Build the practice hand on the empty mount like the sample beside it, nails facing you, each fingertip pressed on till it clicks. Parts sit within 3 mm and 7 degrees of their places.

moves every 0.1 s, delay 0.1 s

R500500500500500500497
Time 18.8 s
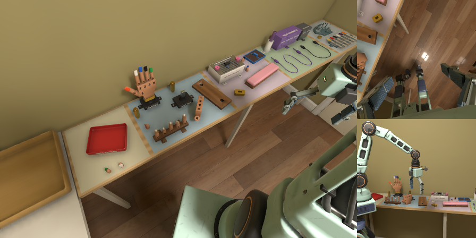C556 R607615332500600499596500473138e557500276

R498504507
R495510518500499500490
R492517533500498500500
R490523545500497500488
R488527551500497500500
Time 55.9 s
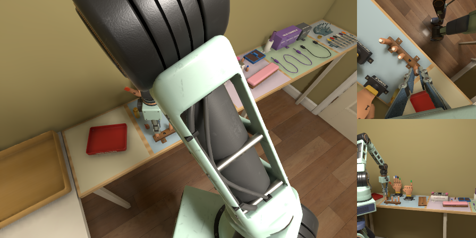C556 R482653344499600500502500400016e498517289

R500500500
hold
R500500500500501500500
hold
hold
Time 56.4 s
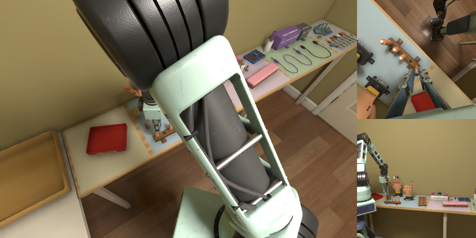C556 R482653345500600500502500400016e498517290

R494505502501500500500
R490509503501501500500
R492510502
R497507501
R500507500
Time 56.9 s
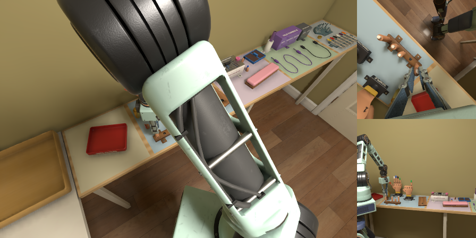C556 R479656345500600501501501400016e495519291

R501508500
R501511500
R501513500
hold
hold
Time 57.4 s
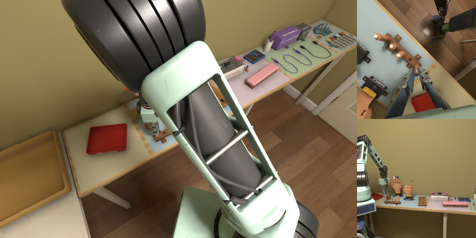C556 R479659346499600501501501400016e494521293

R501500500
R501490500
R500475500
R500463501
R503455507
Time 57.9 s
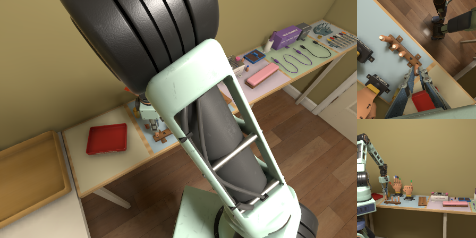C556 R479651346499600501501501400016e496518290

R508451514500500500500
R514456526
R520466537
R524475544
R525480547
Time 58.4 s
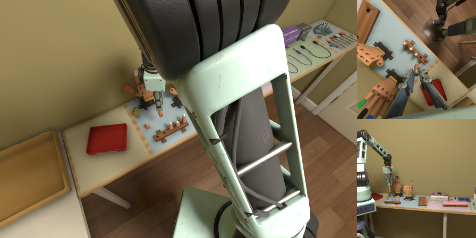C556 R486629359499600501501501400016e505511286

R526483548
R525483547
R525483546501500501500
R523485542
R518488533
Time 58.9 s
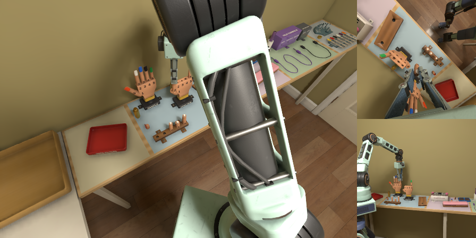C556 R500619384499600501500501400016e509517301

R511492522
R505496510
hold
hold
hold
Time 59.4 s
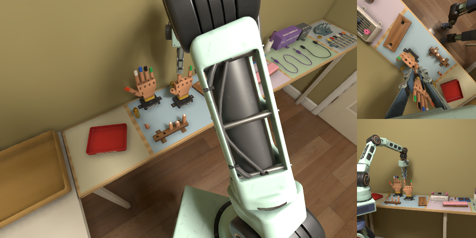C556 R504616392499600501500501400016e511521308

hold
R495502508
R490505515
R492509513
R497509506
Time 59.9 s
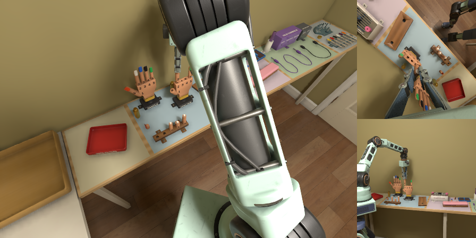C556 R501618396499600501501501400016e510524310

R500508501501500500500
R500508499
R500509500
R500509500
R500507500
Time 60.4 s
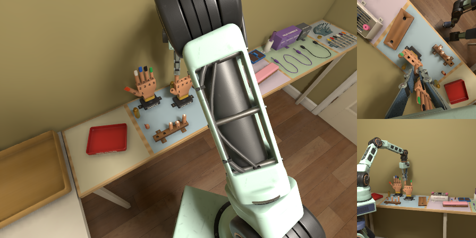C556 R501622397499600502500502400016e509527312

hold
hold
R500500500500500500513
hold
hold
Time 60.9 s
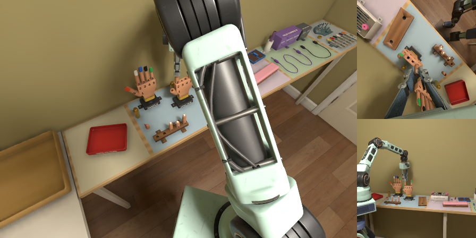C556 R501624397499600502500502400023e509527313

hold
R500498500
R500490500
R500481500
R500474499
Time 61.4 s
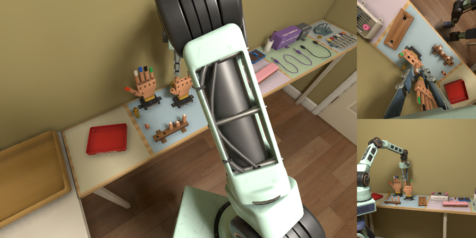C556 R501621397499600502500502400029e509527312

R499472498e500494493
R494478494500501500500
R486488487500503500500
R476502477499504500500
R468515468499505500503
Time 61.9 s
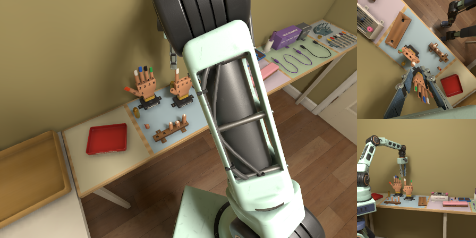C556 R497610392499600502497502400029e509522307

R462521463500507500503
R460522461500508499500
R460522461499508500500
R461525462499509500500
R465532466499509500500
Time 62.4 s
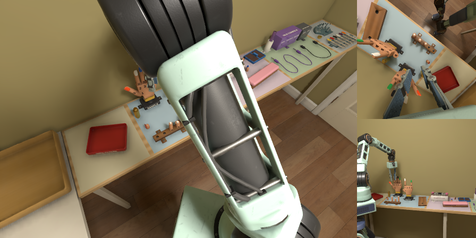C556 R476622372499600501484501401032e500518295

R470541471499508500500
R481551481499508500503
R491555491499508500500
R497557497499506501500e480526514
R500555499500505501500e483527515
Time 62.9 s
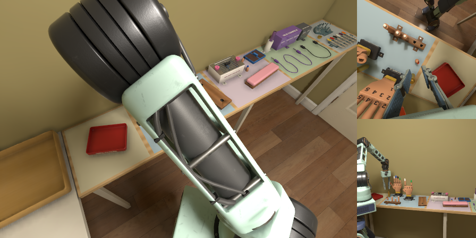C556 R465647361500600500469500405035e489525293

R501543500e489521513
R501528500501501500500e495514510
R500513500e498506505
hold
hold
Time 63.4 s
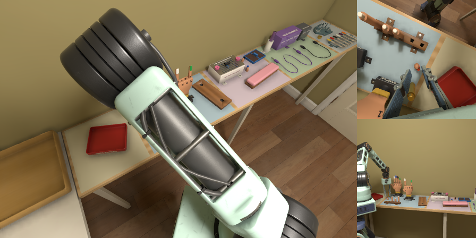C556 R465665361500600500465500406035e484536299

hold
hold
R501506498500501500500
R502514497499502500500
R502520498
R501521499500501500500
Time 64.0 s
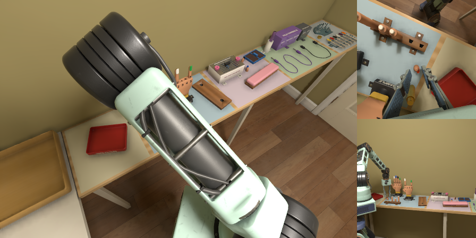C556 R466668360500600499464500407035e483537300

R500517499
R500512500
R500506500
R500502500
hold
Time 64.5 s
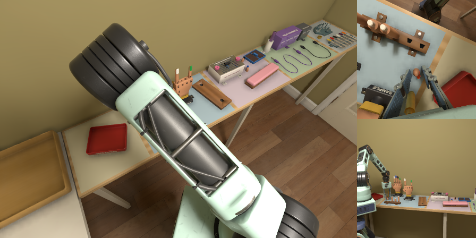C556 R466675360500600500463500407035e482542303

hold
R500500500500500500465
hold
hold
hold
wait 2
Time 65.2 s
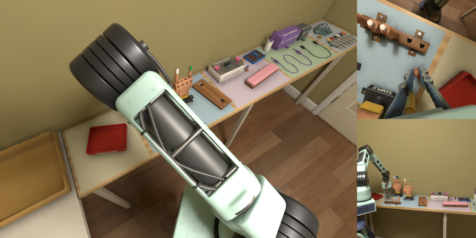C556 R466675360500600500463500407019e482542303

R500494500
R500484500500499500500
R501472500500490500500
R502460500500474500500
R510457501500461500500
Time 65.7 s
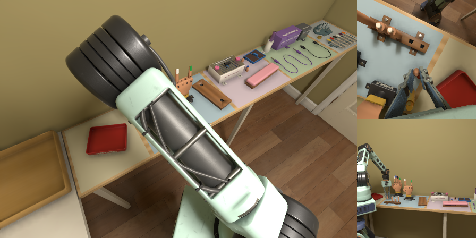C556 R466668360500600500469500405018e484537300

R523463503500452500500
R535476505500448500500
R542490506500447499500
R545500505500448499500
R547505505500450500500
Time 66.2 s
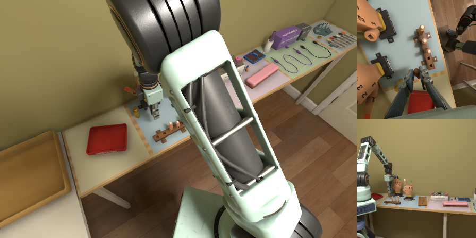C556 R480653362500600501554501416018e501522302

R544506505499458500500
R533505504500472500500
R519503502500485499500
R507501500500494499500
R501500500
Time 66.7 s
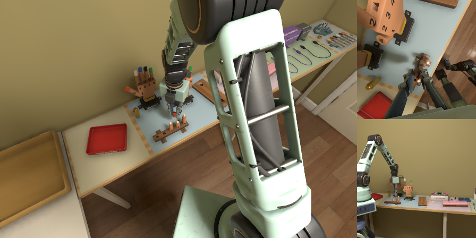C556 R499655364499600500594501466018e516520308

hold
R500500500500500500500
hold
hold
R504502493500499500500
R508505487
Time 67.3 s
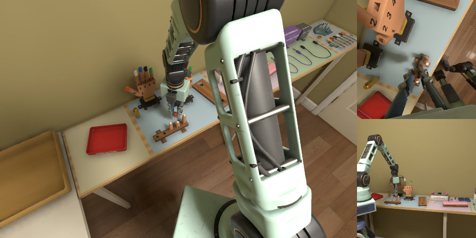C556 R500655364500600500595500467018e516520308

R507511489501499501500
R503514495
R501513498
R500508499
R500507500
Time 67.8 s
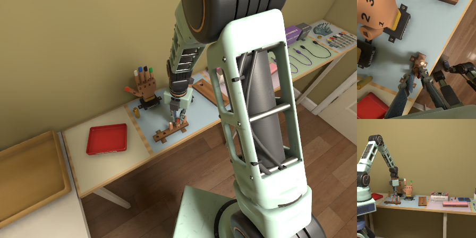C556 R502661360499600500595501469018e517520309

R499508500
R499510500
R499511500
R500509500
hold
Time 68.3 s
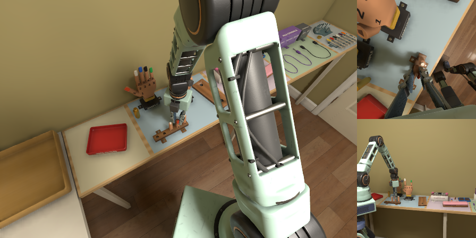C556 R502663360499600501595501469018e516522312

hold
R500500500
R500490500
R500474500501500497500
R500462500503500495500
R499454502505500490500
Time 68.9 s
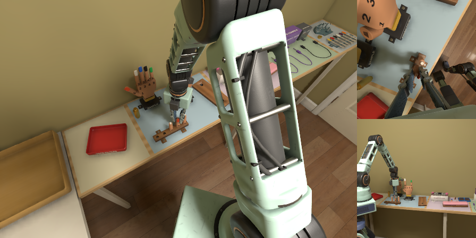C556 R502658360500600501595500469018e516519307

R496451507507500487500
R488456519509500484500
R481469530509500483500
R474484540509500483500
R471496545510500483500
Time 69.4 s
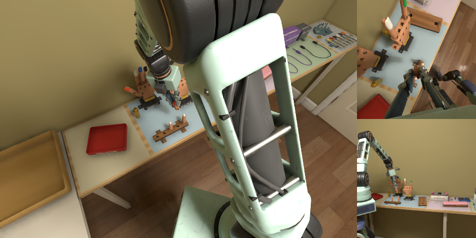C556 R497635367523596515593482468018e506514293

R472501545510500484500
R473502542509500487500
R479502532507499492500
R487502521504499495500
R494501510
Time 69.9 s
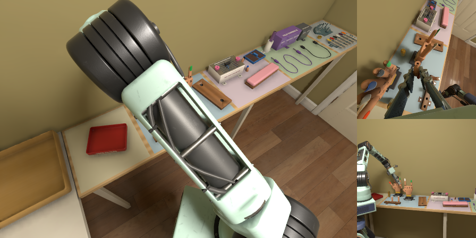C556 R483634389547584528586464463018e485535300

R498501504
hold
hold
hold
R507501494501500500500
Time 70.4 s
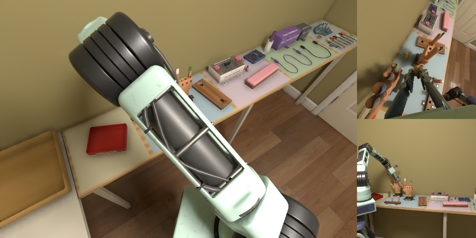C556 R482634392548582530585463463018e484538302

R513503489e500490489
R513505492e499494492
R509507498
R505507501
R504506501
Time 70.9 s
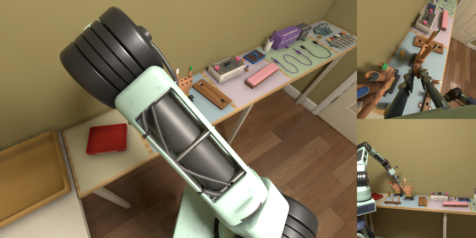C556 R487637389548582530585464463018e484535299

R505506501
R506506500
R504504500
hold
hold
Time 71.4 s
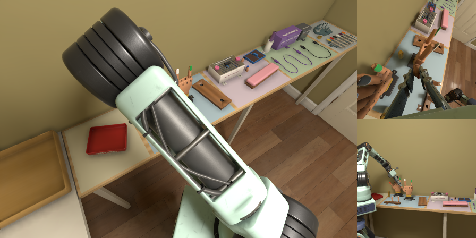C556 R489639389548582530585464463018e484536299

R499501500501500498500
R498501501502500497500
R499502501
R501503502
hold
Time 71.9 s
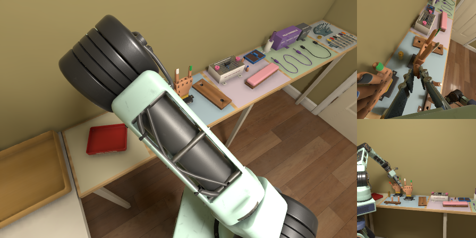C556 R488640390550580532584462462018e482537299

R502503501500500500510
hold
R502502501500500499517
R499500500500500500500
R498498499
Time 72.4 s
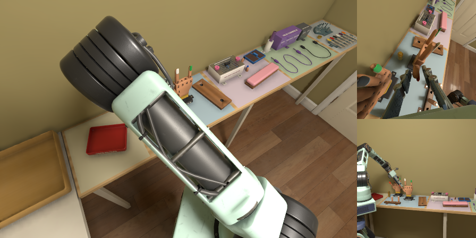C556 R489640390551580532584462462037e482538299

R495492497
R491485494
R488481493
R489480493499500501500
R494483492495500507500
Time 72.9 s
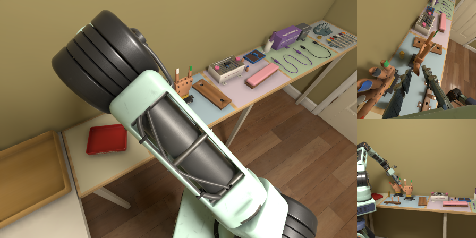C556 R485634387550580532585462462037e482535297

R500487490491500513500
R505490491489500518500
R504491492488501520500
R503491493487501520500
R502492493488500520500
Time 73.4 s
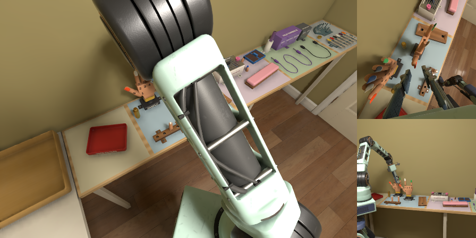C556 R485627382525595516592481467037e497523299

R503492493489500518500
R503492493490500515500
R501495496494500509500
hold
hold
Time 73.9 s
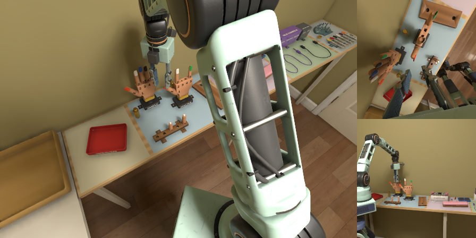C556 R486624379500600500595500468037e513518304

R500501500500500500500
hold
B501498502
B504495506
B507491511
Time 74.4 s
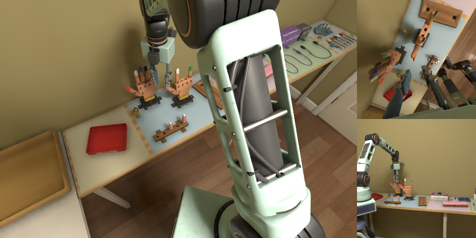C556 R486624379500600500595500468037e513518304

B510487516
B512483520
B515479523
B517476527
B520474531
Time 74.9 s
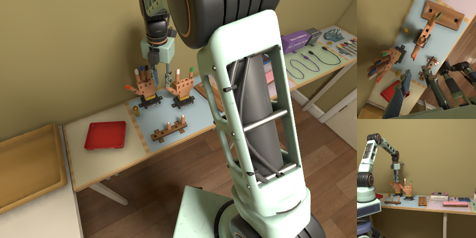C556 R486624379500600500595500468037e512518304

B522472534
B524469537
B525467539
B527466541
B528464543
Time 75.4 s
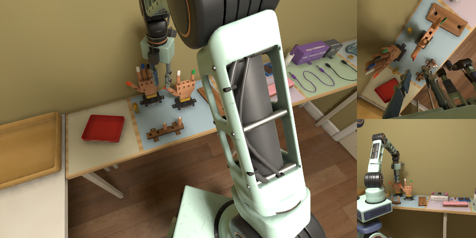C556 R486624379500600500595500468037e512518304

B528464543
B528463544
B529463544
B529463544
B528464543
